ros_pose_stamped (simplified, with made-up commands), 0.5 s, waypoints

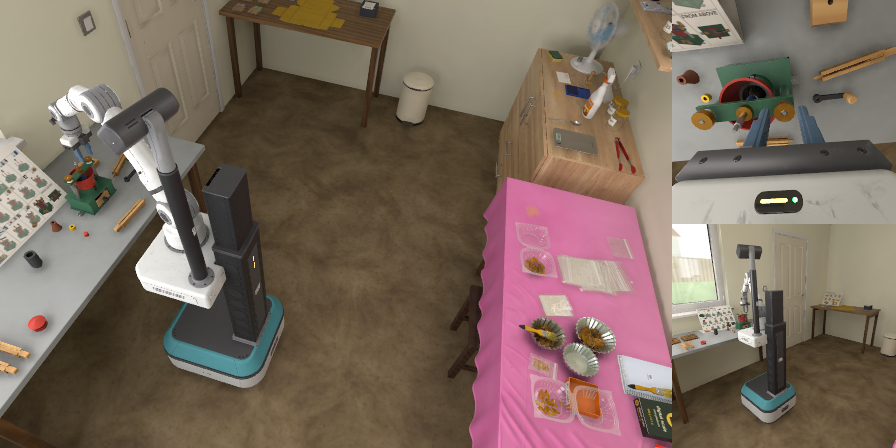R 608 -198 205, -1 0 -100, -3 -100 0, 37. Base. Camera -667 831 1441, 12 -63 -77, -96 -27 7
pose: {position: {x: 0.6076, y: -0.1976, z: 0.2054}, orientation: {x: 1.000, y: -0.017, z: -0.003, w: 0.000}}
gripper: {position: 0.0372}
base: {forward: 0.0000, left: 0.0000, turn_left: 0.000}

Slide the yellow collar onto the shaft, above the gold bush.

pose: {position: {x: 0.6017, y: -0.1353, z: 0.2571}, orientation: {x: 0.917, y: 0.400, z: -0.005, w: 0.000}}
base: {forward: 0.0001, left: 0.0000, turn_left: 0.000}
